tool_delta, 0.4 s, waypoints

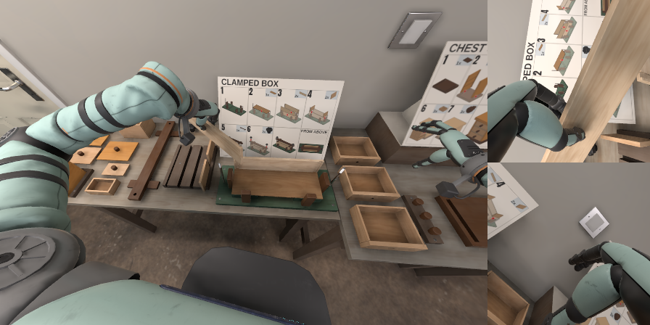R 444 331 279, 4 82 57, 6 -58 82, 81, tips 13 -10 103, 18 89 104, 3 90 105. L -115 323 364, -25 93 27, -74 -1 -67, 4, tips 13 -30 104, 18 -46 106, 3 -46 105. Base. Head 12 48. Camera 549, -2 81 58, 100 2 0

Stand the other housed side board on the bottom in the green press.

R499500500500500500500t500500500i500500500m500500500 L635413475482501455496t501486495i499509497m501505497 B500500500
